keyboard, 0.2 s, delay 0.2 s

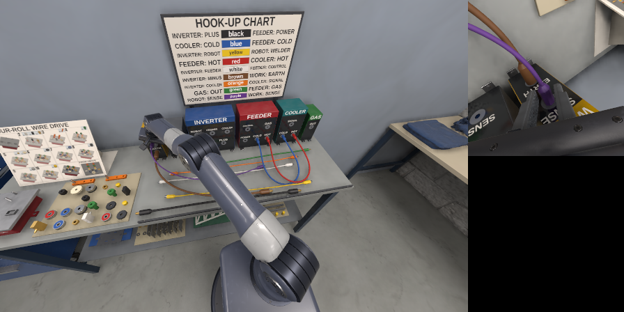R -436 577 599, -48 83 27, -88 -45 -15, 27. Base. Head -8 48. Camera 718, 0 74 67, 100 0 0

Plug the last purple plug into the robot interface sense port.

> d35 r15 s17 e2 l1 z3
